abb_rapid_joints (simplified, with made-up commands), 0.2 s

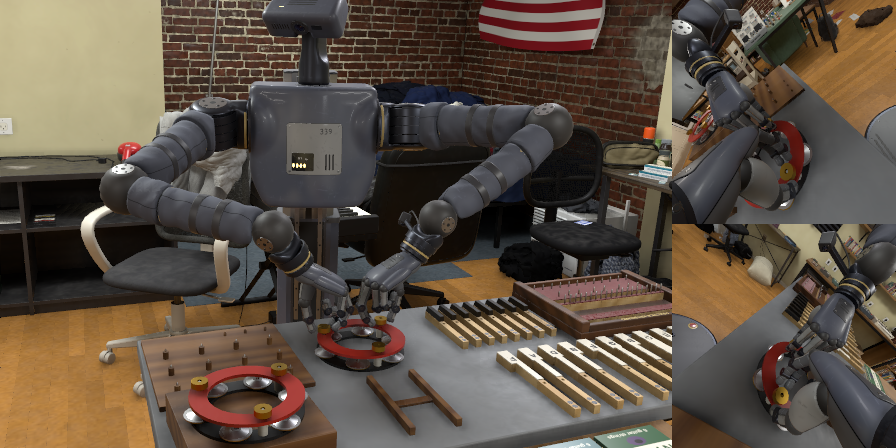R joints 73 29 -90 95 102 -57 -49, 453 1 50, 0 0 -100, -28 96 0, 28, tips 15 25 124, 24 68 126, 6 68 125, -10 40 64, -21 39 58. L joints 102 49 -131 120 85 -21 -7, 413 116 47, 0 0 -100, -27 96 0, 27, tips 15 -26 124, 24 -68 125, 7 -69 125, -10 -39 65, -22 -39 59. Torso joints 672. Base. Camera 1655 -98 584, -96 9 -27, 9 100 3
T_ROB_R: MoveAbsJ [73.1,29.0,-89.7,94.6,101.9,-56.7,-49.4], v10, fine, tool0;
T_ROB_R: g_MoveTo 28.0;
T_ROB_R: Set_thumb [14.7,25.3,124.4];
T_ROB_R: Set_index [23.8,68.3,125.6];
T_ROB_R: Set_middle [6.2,68.3,124.9];
T_ROB_R: Set_ring [-10.0,40.2,63.8];
T_ROB_R: Set_little [-21.4,39.3,57.9];
T_ROB_L: MoveAbsJ [102.2,48.8,-131.4,120.2,85.3,-21.5,-7.0], v10, fine, tool0;
T_ROB_L: g_MoveTo 27.5;
T_ROB_L: Set_thumb [14.8,-25.8,124.3];
T_ROB_L: Set_index [23.9,-68.1,125.0];
T_ROB_L: Set_middle [6.5,-68.5,125.4];
T_ROB_L: Set_ring [-9.8,-39.3,64.8];
T_ROB_L: Set_little [-21.6,-39.3,59.3];
Set_torso [672.0];
Set_base [0.0,0.0,0.0];

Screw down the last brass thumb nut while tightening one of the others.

T_ROB_R: MoveAbsJ [73.0,25.3,-88.5,88.5,107.9,-65.0,-64.9], v150, fine, tool0;
T_ROB_R: g_MoveTo 28.2;
T_ROB_R: Set_thumb [14.8,25.1,124.4];
T_ROB_R: Set_index [23.8,68.1,125.5];
T_ROB_R: Set_middle [6.3,67.6,124.9];
T_ROB_R: Set_ring [-10.0,40.2,65.2];
T_ROB_R: Set_little [-21.6,39.3,59.6];
T_ROB_L: MoveAbsJ [92.3,53.6,-120.0,124.9,58.6,-31.3,24.4], v300, fine, tool0;
T_ROB_L: g_MoveTo 27.3;
T_ROB_L: Set_thumb [14.0,-25.8,124.4];
T_ROB_L: Set_middle [6.5,-68.6,125.4];
T_ROB_L: Set_ring [-9.8,-39.4,65.2];
T_ROB_L: Set_little [-21.1,-39.1,59.4];
